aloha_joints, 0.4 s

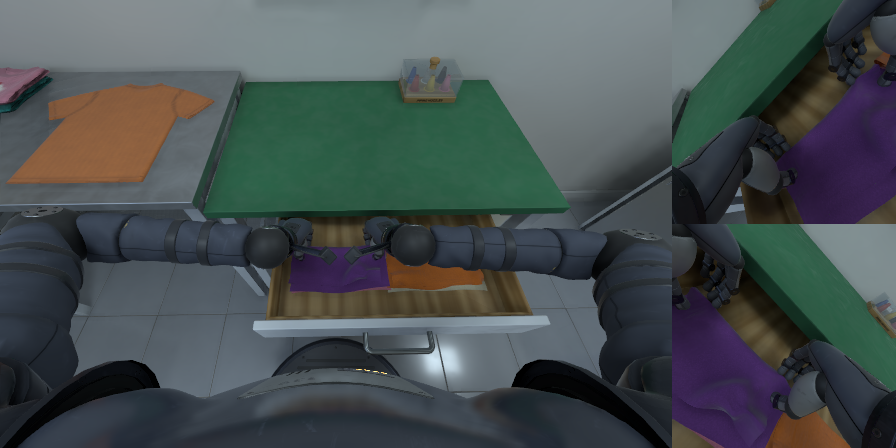R joints 54 43 -90 127 19 -76 77, 415 -95 686, -2 -1 -100, 97 23 -2, 27, tips 15 26 124, 21 68 125, 4 68 125, -12 68 122, -28 71 109. L joints 62 40 -99 126 20 -77 86, 412 81 687, -2 1 -100, -98 21 2, 27, tips 15 -26 124, 21 -68 125, 4 -68 125, -12 -68 122, -27 -70 109. Torso joints 566. Base. Head 0 57. Camera 120 0 1264, 54 0 -84, 0 -100 0
[1.080, 0.696, -1.732, 2.204, 0.346, -1.347, 1.493, 0.28, 0.015, -0.026, 0.124, 0.021, -0.068, 0.125, 0.004, -0.068, 0.125, -0.012, -0.068, 0.122, -0.027, -0.070, 0.109, 0.943, 0.758, -1.576, 2.209, 0.334, -1.323, 1.337, 0.29, 0.015, 0.026, 0.124, 0.021, 0.068, 0.125, 0.004, 0.068, 0.125, -0.012, 0.068, 0.122, -0.028, 0.071, 0.109, 0.566, 0.000, 0.000, 0.000, -0.002, 1.002]

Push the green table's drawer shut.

[1.083, 0.697, -1.729, 2.213, 0.351, -1.354, 1.493, 0.29, 0.015, -0.025, 0.124, 0.021, -0.068, 0.125, 0.004, -0.068, 0.126, -0.012, -0.068, 0.122, -0.027, -0.070, 0.109, 0.947, 0.760, -1.572, 2.217, 0.339, -1.330, 1.336, 0.28, 0.015, 0.026, 0.124, 0.021, 0.068, 0.125, 0.004, 0.068, 0.125, -0.012, 0.067, 0.122, -0.028, 0.070, 0.109, 0.566, 0.000, 0.000, 0.000, -0.001, 1.001]
